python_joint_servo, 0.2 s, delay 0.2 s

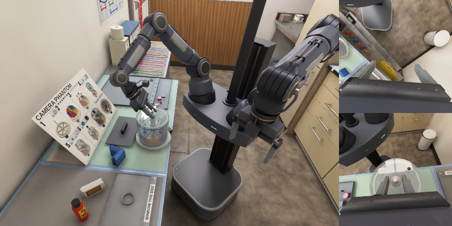R joints 5 41 8 85 6 81 52, 438 -121 169, -44 47 -77, 73 68 -1, 35. L joints -17 5 -23 94 -18 80 -3, 397 323 307, 0 0 -100, 0 100 0, 110. Torso joints 575. Base. Camera 854 459 758, -52 -58 -63, -76 64 4
right.servo_j([0.085, 0.707, 0.140, 1.479, 0.106, 1.416, 0.908])
right.gripper.move(0.035)
left.servo_j([-0.304, 0.087, -0.404, 1.638, -0.320, 1.397, -0.047])
left.gripper.move(0.110)
torso.move(0.575)
base.move(0.000, 0.000, 0.000)

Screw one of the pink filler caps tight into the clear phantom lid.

right.servo_j([0.080, 0.687, 0.147, 1.472, 0.110, 1.439, 0.908])
left.servo_j([-0.304, 0.086, -0.404, 1.639, -0.320, 1.397, -0.046])
